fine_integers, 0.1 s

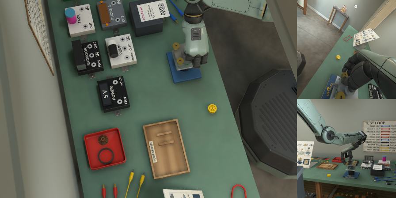R 507 -313 134, 0 0 -100, 46 89 0, 13, tips 19 40 149, 31 73 150, 9 72 150, -13 49 70. Base. Camera 1046 186 1591, -20 -29 -94, -84 54 1
50709,-31283,13362,-7458,-30517,3,1336,1887,4004,14851,3118,7298,14960,861,7202,14954,-1347,4942,7016,0,0,0

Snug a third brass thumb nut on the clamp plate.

50759,-31209,13348,-9699,-29879,0,56,2391,7401,13446,2799,5650,14307,736,5616,14174,-1347,5042,6816,1,0,4
